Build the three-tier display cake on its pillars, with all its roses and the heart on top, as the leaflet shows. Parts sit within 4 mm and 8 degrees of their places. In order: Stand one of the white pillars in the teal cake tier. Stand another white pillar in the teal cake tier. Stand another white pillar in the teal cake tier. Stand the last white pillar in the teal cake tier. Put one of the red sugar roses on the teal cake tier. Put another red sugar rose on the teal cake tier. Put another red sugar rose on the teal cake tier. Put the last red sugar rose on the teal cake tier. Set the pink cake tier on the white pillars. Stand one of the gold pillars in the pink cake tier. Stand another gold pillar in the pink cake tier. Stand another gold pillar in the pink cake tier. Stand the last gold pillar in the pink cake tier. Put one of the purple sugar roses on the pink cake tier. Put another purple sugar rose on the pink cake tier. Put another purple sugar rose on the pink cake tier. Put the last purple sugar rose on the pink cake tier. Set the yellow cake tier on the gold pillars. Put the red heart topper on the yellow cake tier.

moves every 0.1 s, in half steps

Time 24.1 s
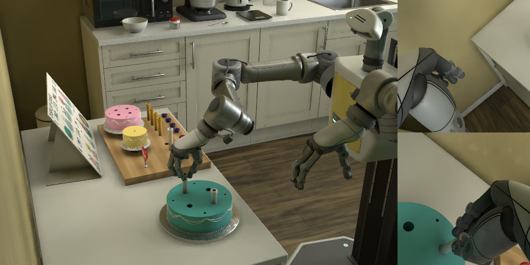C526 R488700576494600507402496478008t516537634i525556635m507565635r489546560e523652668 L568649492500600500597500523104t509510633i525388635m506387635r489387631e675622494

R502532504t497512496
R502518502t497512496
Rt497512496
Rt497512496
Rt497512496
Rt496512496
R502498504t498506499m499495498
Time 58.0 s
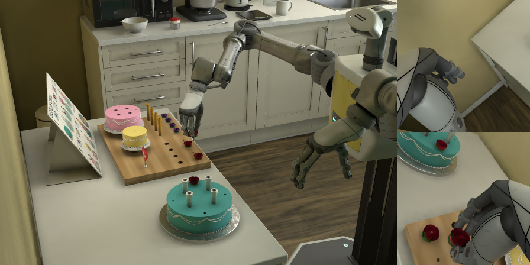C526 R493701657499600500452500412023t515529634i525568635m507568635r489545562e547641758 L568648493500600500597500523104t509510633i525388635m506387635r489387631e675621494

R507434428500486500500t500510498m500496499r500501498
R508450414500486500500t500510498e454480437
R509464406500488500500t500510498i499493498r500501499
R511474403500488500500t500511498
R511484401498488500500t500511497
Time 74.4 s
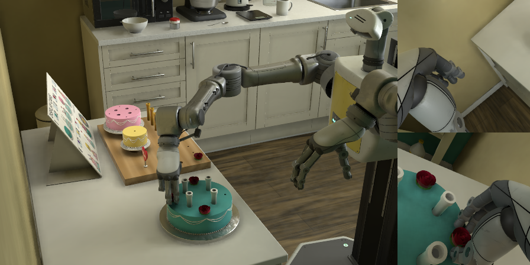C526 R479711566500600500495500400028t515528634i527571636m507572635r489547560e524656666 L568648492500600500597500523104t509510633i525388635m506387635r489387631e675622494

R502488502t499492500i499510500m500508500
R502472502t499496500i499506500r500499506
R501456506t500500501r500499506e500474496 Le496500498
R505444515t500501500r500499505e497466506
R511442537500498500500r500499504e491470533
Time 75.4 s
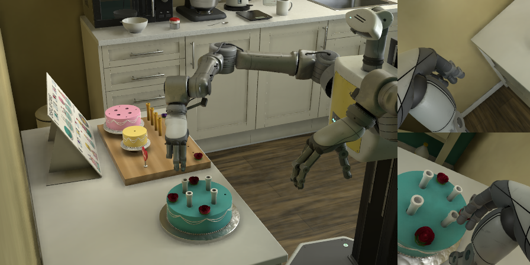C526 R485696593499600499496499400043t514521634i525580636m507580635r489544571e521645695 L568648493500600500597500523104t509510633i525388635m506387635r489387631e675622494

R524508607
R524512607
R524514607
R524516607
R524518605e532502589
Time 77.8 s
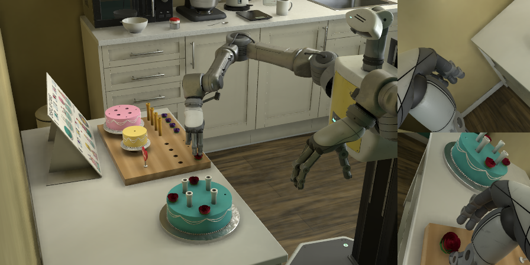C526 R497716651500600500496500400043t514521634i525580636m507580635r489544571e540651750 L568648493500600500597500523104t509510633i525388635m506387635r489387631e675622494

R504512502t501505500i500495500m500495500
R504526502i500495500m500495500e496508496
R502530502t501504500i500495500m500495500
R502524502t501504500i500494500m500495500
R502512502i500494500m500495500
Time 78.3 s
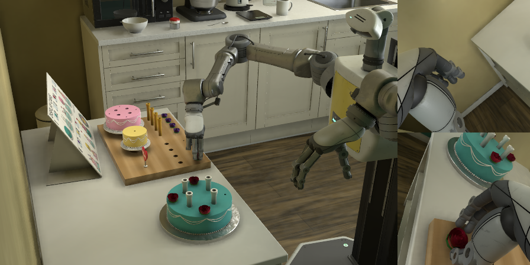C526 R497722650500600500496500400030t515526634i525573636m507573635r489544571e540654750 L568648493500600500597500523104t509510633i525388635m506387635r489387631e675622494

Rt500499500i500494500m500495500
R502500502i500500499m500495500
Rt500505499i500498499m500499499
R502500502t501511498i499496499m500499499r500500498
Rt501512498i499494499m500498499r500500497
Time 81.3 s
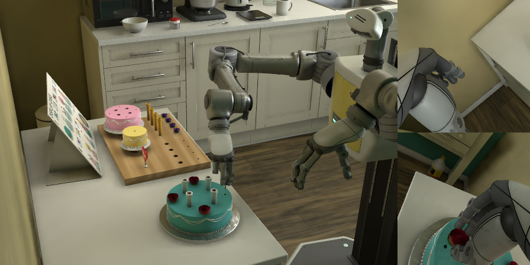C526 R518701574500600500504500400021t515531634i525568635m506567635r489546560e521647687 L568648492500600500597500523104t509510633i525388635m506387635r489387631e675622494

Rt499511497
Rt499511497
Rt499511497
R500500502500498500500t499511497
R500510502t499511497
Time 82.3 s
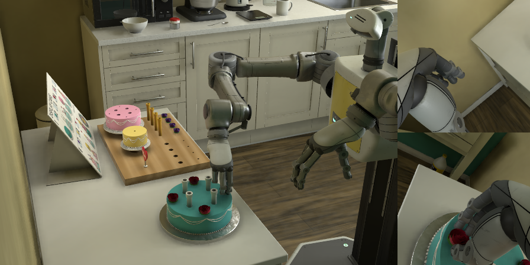C526 R518709574500600500504500400020t515531634i525568635m506567635r489546560e521652687 L568648492500600500597500523104t509510633i525388635m506387635r489387631e675622494

R502512502500500502500t498510497
Rt498511497
R502498504t498511497
Rt498511497
Rt498510497
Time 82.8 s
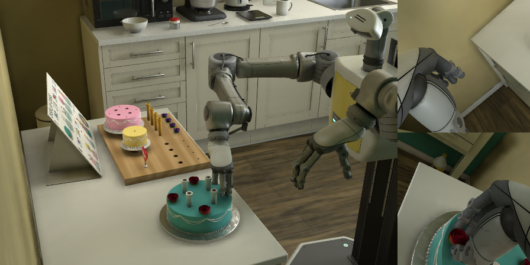C526 R518710574500600500504500400020t515531634i525567635m506567635r489546560e520653687 L568648492500600500597500523104t509510633i525388635m506387635r489387631e675622494

Rt497510497
R502500502t499505499i500496499m500498500
Rt500500501i500499500m500499500
R502502502t500499500i500501500m500501500
hold
Rt500500499i500501500m500502500
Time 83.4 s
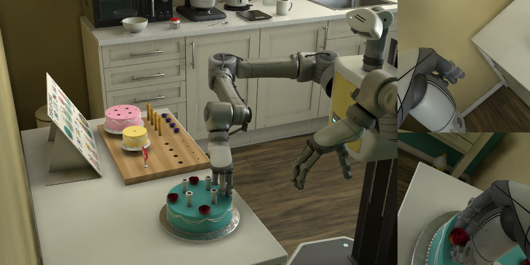C526 R518711574500600500504500400024t515529634i526569635m506568635r489546560e520653687 L568648492500600500597500523104t509510633i525388635m506387635r489387631e675622494

Ri500501500m500502500
Rt499496500i500506500m500505500r500500501
Rt499491500i499512499m500509500r500498505
R500488502t498489500i500513499m500512500r500499506
R500472502t498489500i500511500m500512500r500499506
R502458504500502500500t498490500i500510500m500512500r500499506e502470502
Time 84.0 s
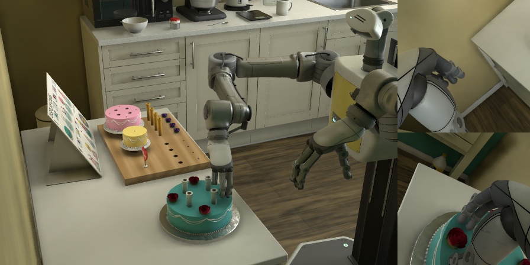C526 R518709574500600500504500400046t513519634i525582635m506580635r489545565e520652687 L568648492500600500597500523104t509510633i525388635m506387635r489387631e675622494

R501446506500506500500t498490500i500510500m500511500e502462502 Le496498500
R492436517500512500500t498489500i500510500m500511500r500499503e502458516
R476428536500520500500t498489500i500510500m500511500
R462438559500524500500t498489500i500510500m500511500
R451452574500524500500t498490500i500511500m500511500
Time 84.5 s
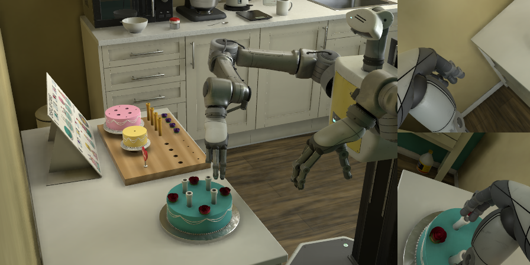C526 R513692581500600500490500400084t510500634i525600635m507601635r489543571e521640695 L568648492500600500597500523104t509510633i525388635m506387635r489387631e675622494

R446470583500522500500t498490499i500507501m500510500
R444484585500522500500i500506500m500508500
R442492585500520500500i500505499m500505500
R441498587500518500500i500504499e514498566
R443502587500518498500e516494562
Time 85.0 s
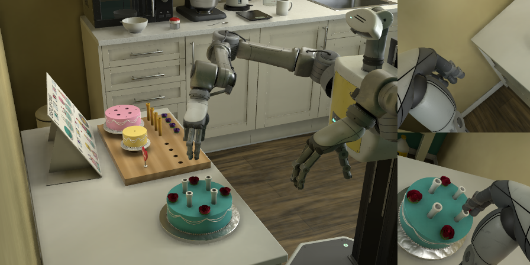C526 R497688604500600499471499404104t509490633i526612635m507612635r489543571e524639715 L568648493500600500597500523104t509510633i525388635m506387635r489387631e675622494

R443504587500520500500
R442506585502520500500
R441506587502522500500
R441506587500522500500
R443504587500522500500
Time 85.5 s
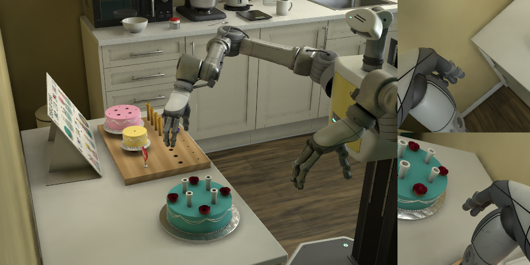C526 R480690627500600499453500412104t509490633i526613635m507613635r489543571e529640730 L568648492500600500597500523104t509510633i525388635m506387635r489387631e675622494

R443506587500522500500e517500536
R441506587502524502500e517500534
R441504587502524502500e515502530
R443504587500522500500e514502525
R443506587500522500500
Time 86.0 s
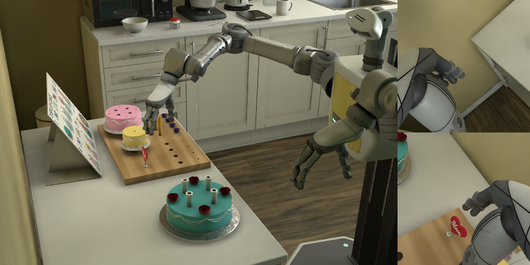C526 R466691648500600500436500423104t509490633i526613635m507613635r489543571e535640740 L568648492500600500597500523104t509510633i525388635m506387635r489387631e675622494

R443506587500522502500
R444506585500522502500
R441506587502522500500
R441504587502518500500
R444506585500516500500e500502500
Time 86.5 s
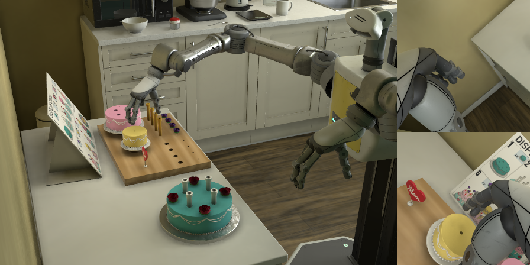C526 R448694674501600500421500438104t509490633i526613635m507613635r489543571e537642745 L568648493500600500597500523104t509510633i525388635m506387635r489387631e675622494

R444506585500514502500
R444506585502514502500
R444510585502514502500
R442510583500516502500
R448512577500516500500
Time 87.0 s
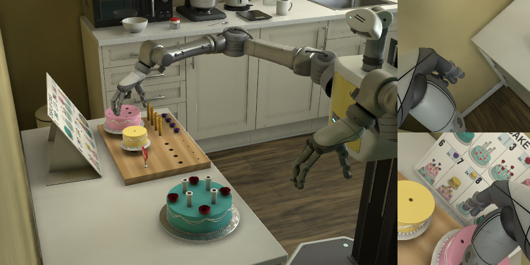C526 R432696697500600499413500450104t509490633i526613635m507613635r489543571e535645743 L568648493500600500597500523104t509510633i525388635m506387635r489387631e675622494

R458514564502516500500
R469514547502516502500
R483512527502514502500
R495506512502510502500e497500494
R500502502e497496494
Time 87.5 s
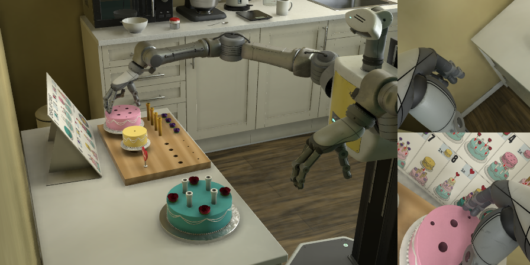C526 R424700708500600500408500462104t509490633i526613635m507613635r489543571e533647739 L568648493500600500597500523104t509510633i525388635m506387635r489387631e676622494

hold
hold
hold
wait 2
Rt500496499i500505498m500502499r500500501
Rt498487494i500516491m500511494r499503517
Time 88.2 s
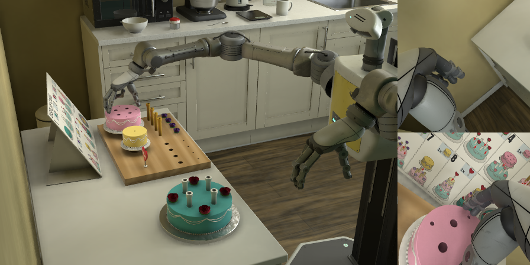C526 R424700708500600500408500462104t508487632i526616633m507614634r489543572e533647739 L568648493500600500597500523104t509510633i525388635m506387635r489387631e676621494

Rt498479489i499522485m500518488r497529544
Rt498477484i499523481m500524482r497574544
Ri499513487m500516486r497594515
Rt499492493i500508492m500511490r502567492
Ri500503497m500505495
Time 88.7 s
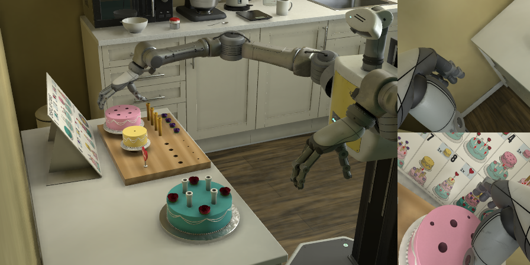C526 R424700708500600500408500462104t506461615i525642613m507641614r487639612e533647739 L568648493500600500597500523104t509510633i525388635m506387635r489387631e676621494

Rt500499499r503508495
hold
R504508502
R506520503
R506526503
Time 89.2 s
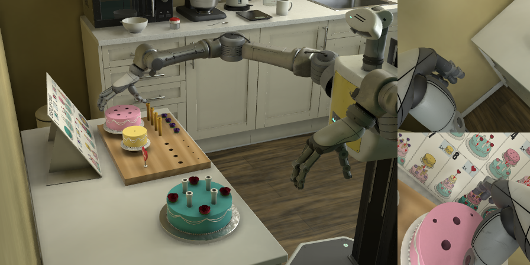C526 R425703708500600500408500462104t506461615i525642612m507642612r489643609e533648740 L568648493500600500597500523104t509510633i525388635m506387635r489387631e676621494

R504526502
R504522500
R502516500
hold
hold
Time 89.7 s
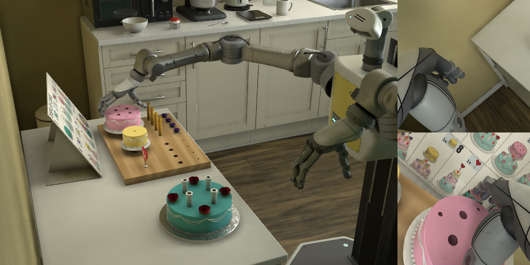C526 R425708708500600500408500462104t506461615i525642612m507642612r489643609e533651740 L568648493500600500597500523104t509510633i525388635m506387635r489387631e676621494

hold
R504500500t500502501i500496504m500497504r500495504
R504502500498502502500t501506504i500492507m500493507r500492507
Rt501508507i500490509m500490509r500490509
R502500502500500500500t501510509i500490509m500489509r500490509
Rt501511508i500489509m500489509r500489509
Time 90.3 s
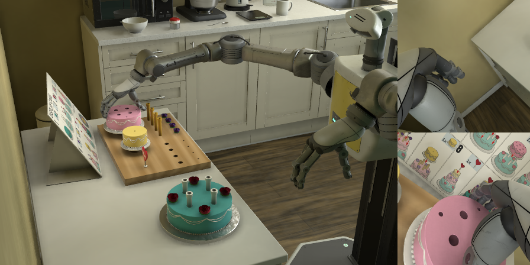C526 R425708708500600500407499462104t507471623i525631623m507632623r489631620e533651740 L568648493500600500597500523104t509510633i525388635m506387635r489387631e676621494

Rt501511506i500489508m500501499
Rt500507505i500499500m500499499r500498501
Rt499507503i500498499m500498499r500498501
Rt498511505i500495501m500495502r500497501
R502500500t498509503i500493503m500495502
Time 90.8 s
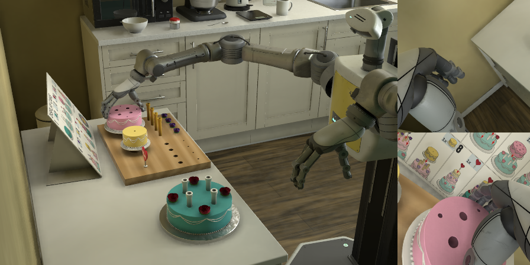C526 R425708708499600500407499462104t507475626i525628624m507630624r489628623e533651740 L568648493500600500597500523104t509510633i525388635m506387635r489387631e676621494

Rt498510504i499491504m500493503r500496501
Rt498513505r500497501
Rt498513505r500498501
Rt498514506i500494503m500496502r500499500
Rt498514506
Rt498514506
Rt498514505r500499500
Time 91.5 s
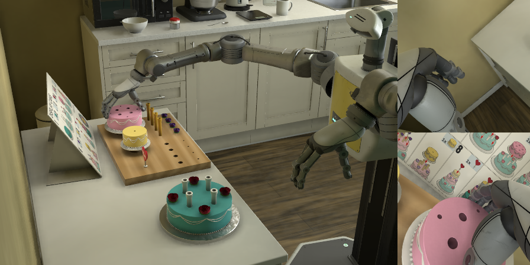C526 R425708708499600499407499462104t507473626i525627625m507629625r489627622e533651740 L568648493500600500597500523104t509510633i525388635m506387635r489387631e676621494

Rt498514505
Rt498513505
R502496500t498513505m500495502
R502490500t498513505
R502488500t498513505
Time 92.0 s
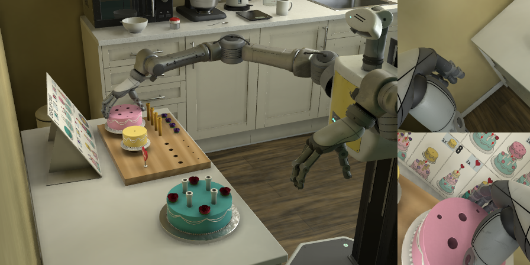C526 R425707708500600499407499462104t507474626i525627626m507629625r489627622e533651740 L568648493500600500597500523104t509510633i525388635m506387635r489387631e676621494

R502486500t497513504r501499501
R504488502t497512504m499495501
Rt497512504r501498501
Rt497511504r500497501
R502494500t497511504
Rt497511504i499494502
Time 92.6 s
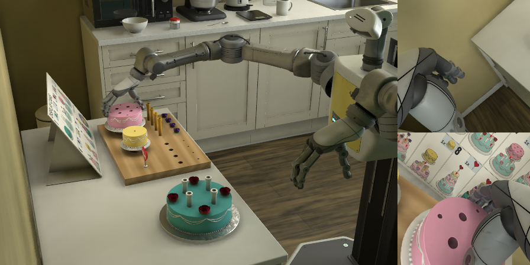C526 R425706708500600500407500462104t507475626i525627626m507629625r489627623e533650740 L568648493500600500597500523104t509510633i525388635m506387635r489387631e676621494

Rt497511504
Rt497511504
R504494498t497511505r501498501
Rt497511505
Rt497512505m500495502
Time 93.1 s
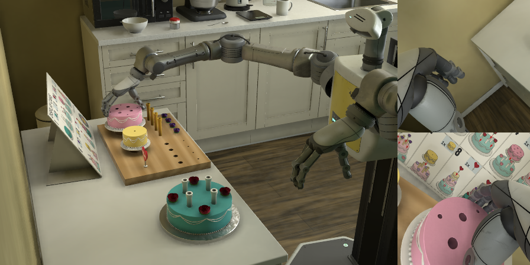C526 R425706708500600499407500462104t507475627i525625626m507628625r489626623e533650741 L568648493500600500597500523104t509510633i525388635m506387635r489387631e676621494

Rt496511503r500498501
Rt496509503
R502506502t498504501i500499501m500498500
R502514502t500498499i500501499m500501499r500501500
R502518502t500497499i500501499m500502499r500502499
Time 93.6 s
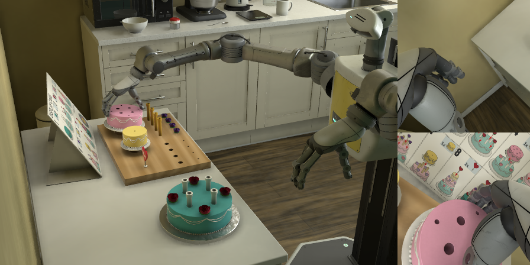C526 R425706708500600500407500462104t507477627i525624627m507626626r489625624e533650740 L568648493500600500597500523104t509510633i525388635m506387635r489387631e676621494

R502516502i500502499m500502499
R502512500t500501499i500502499m500502499r500502498
Rt500500497i500503498m500502498r500502498
Rt500497495i500506495m500506495r500506495
Rt499490490i500511491m500510491r500511491
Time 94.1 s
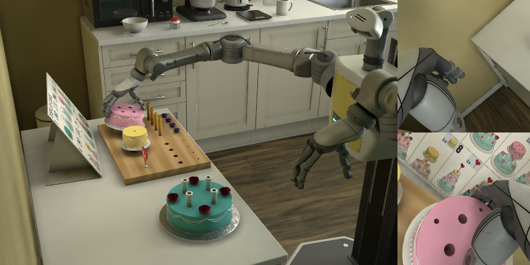C526 R426707708501600500407501463104t507477626i525628623m507630623r489629621e533650740 L568648493499600500597501523104t509510633i525388635m506387635r489387631e675621494

Rt499486489i500513489m500512490r500514488
Rt498483488i500510492r500509492
R498504502r500505495
R502480504t500496495
R504470502t500496497i500501499
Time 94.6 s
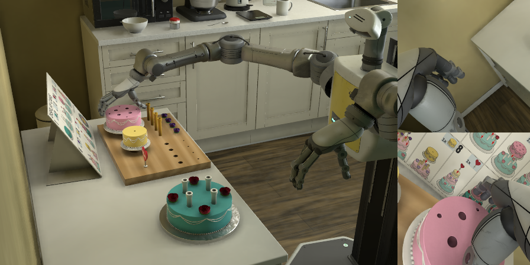C526 R425707708500600500407500462104t506465617i525642612m507642613r489643608e533650740 L567648493500600500597500523104t509510633i525388635m506387635r489387631e676621494

R504474500
R502484500
R500492502
hold
hold
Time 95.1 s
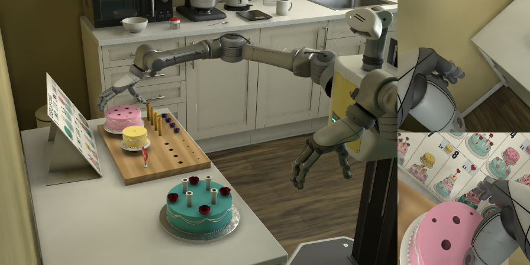C526 R425703708500600500407500462104t506462615i525642612m507642613r489643608e533649740 L568648493500600500597500523104t509510633i525388635m506387635r489387631e676621494

hold
hold
R502500500
R502502500
hold
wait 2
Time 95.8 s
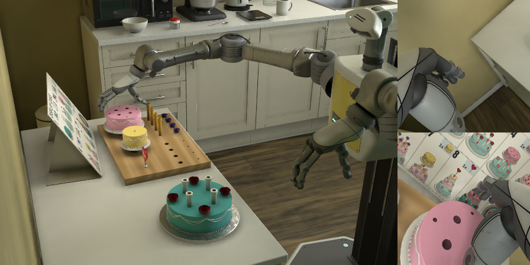C526 R425703708500600500407500462104t506462615i525642612m507642613r489643608e533649740 L568648493500600500597500523104t509510633i525388635m506387635r489387631e676621494

R504508502
R506518501
R504520500
R502514502
R502508502
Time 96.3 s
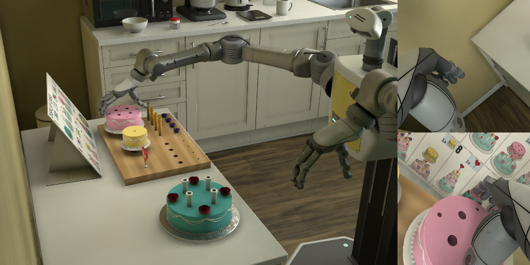C526 R425708708500600500407500462104t506462615i525642612m507642613r489643608e533651741 L568648493500600500597500523104t509510633i525388635m506387635r489387631e676621494

Re499496494
hold
hold
R502498498t500502502i500498502m500498502r500498502
R502500498t501506504i500495505m500495505r500495505
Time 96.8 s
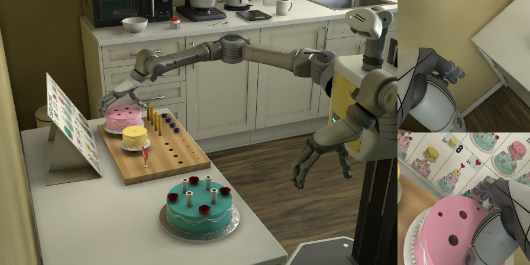C526 R425708708500600500407500462104t506463616i525641613m507641614r489642609e533650741 L568648493500600500597500523104t509510633i525388635m506387635r489387631e676621494

R504500500500498500500t501508508i500492508m500492508r500492508
Rt501511509i500490509m500490509r499490509
R502498502500500500500t501511507i500489509m500489509r499489509
Rt501511504i500489508m500499500r500489508
Rt500505503i500499500m500498500r500495504
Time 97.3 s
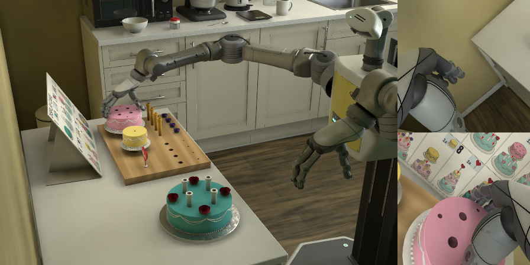C526 R425708708500600500408499462104t507473624i525629625m507632623r488629622e533650740 L568648493500600500597500523104t509510633i525388635m506387635r489387631e676621494

Rt499504503i500499499m500498500r500499500
Rt499510505i500497500m500495502r500498501
R502502500t498512505i500494502m500495502
Rt498511504i499494503m500494502r500498501
Rt498511504i499493504m500493503r501497501
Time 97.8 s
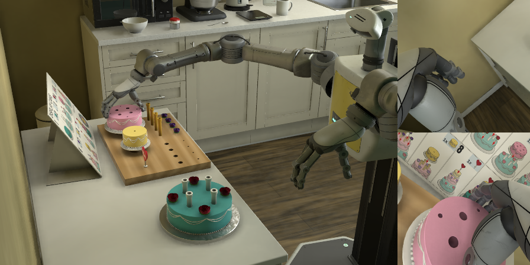C526 R425708708499600500408499462104t507476627i525628624m507631623r488629622e533650741 L568648493500600500597500523104t509510633i525388635m506387635r489387631e676621494

Rt498511504
Rt498511505
Rt498512505i500494503
Rt498513505r500499500
Rt498514505i500495502m500495502
Rt498514505
Rt498513505
R502496500t498513505m500494502
R502492500t498513505
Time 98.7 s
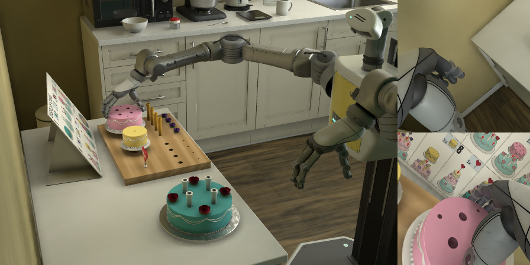C526 R425708708499600500408499462104t507475627i525628624m507630624r489628622e533650741 L568648493500600500597500523104t509510633i525388635m506387635r489387631e675621494

R502488500t498513505
R504486500t498513505
R504488500t498513504i499495502
Rt498513504
Rt498512504
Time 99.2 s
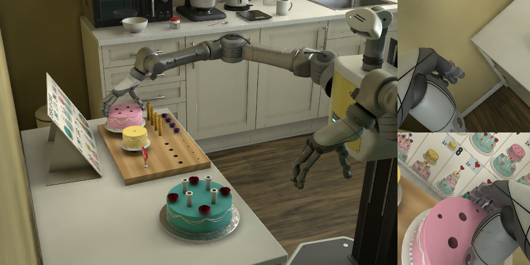C526 R425706708500600500408500462104t507476627i525628624m507630624r489628622e533650741 L568648493500600500597500523104t509510633i525388635m506387635r489387631e676621494

R502494502t498511504
R502490502t498511504
R504476500t498511504
R506456497t498512504
R511434485500502500500t497512504
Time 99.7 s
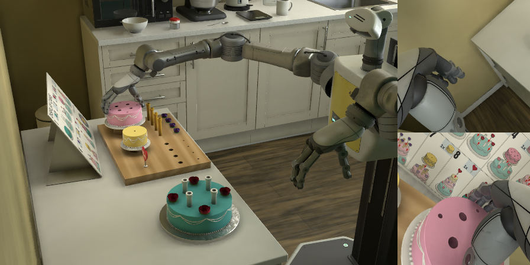C526 R425703708500600500408500462104t507476627i525628624m507630624r489628622e534648741 L568648493500600500597500523104t509510633i525388635m506387635r489387631e676621494

R517420471500504500500t497511504
R526422454500504500500t497511504
R534434441500504500500t497511504e504464498
R541450430500504500500t497513505i500495503m500493503e502464496
R544462422t497513505
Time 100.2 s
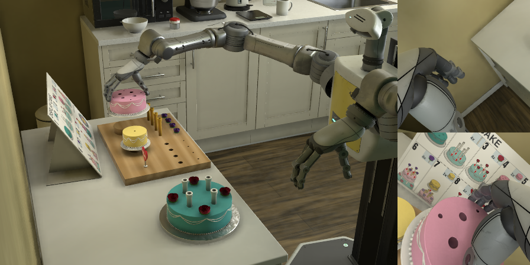C526 R431685696500600500406500465104t507476627i525628624m507630624r489628622e536638742 L568648493500600500597500523104t509510633i525388635m506387635r489387631e676622494

R546474420500502500500t497513505
R546484418500502500500t497513505i499495502
R546492416500502500500t497514505
R546494418500502498500t497514505
R548496416498502498500t497514505e488490475
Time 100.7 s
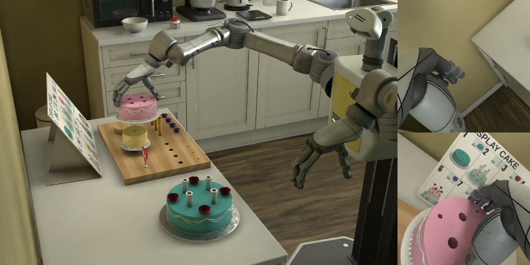C526 R444681672500600501405500468104t507476627i525628625m507630625r489628622e535635740 L568648493500600500597500523104t509510633i525388635m506387635r489387631e676622494

R548498416498502500500t497513504
R548498418500504500500t497513504
R546498418t497513504
R546500416500502500500t497513504
R546498418500502500500t497512504e480496454
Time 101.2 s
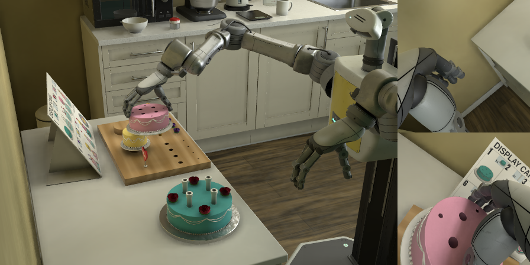C526 R457681648500600500404500471104t507477627i525628625m507630625r489628622e531634731 L568648493500600500597500523104t509510633i525388635m506387635r489387631e675622494

R546496418500502500500t497512504r500498501e479492446
R546498418500504500500t497512504e481494446
R546500418t497512504e481498444
R546498418498502498500t497512504e482498438
R546498420t497512504e482498432
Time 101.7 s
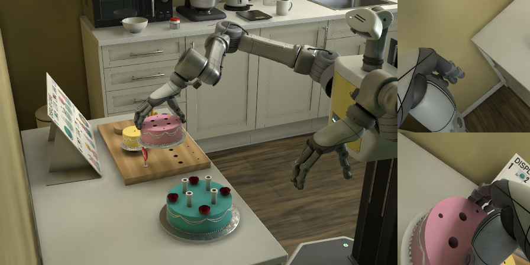C526 R469681625500600500403500474104t507477627i525628625m507630625r488628622e526632717 L568648492500600500597500523104t509510633i525388635m506387635r489387631e675622494

R548498420500502500500t497512504e485498430
R548498418500504502500t496512504e487498426
R546498418t496512504i500495502e489498421
R546498418500502500500t496512504r501498501e493498421
R546498420t496513505e496500419
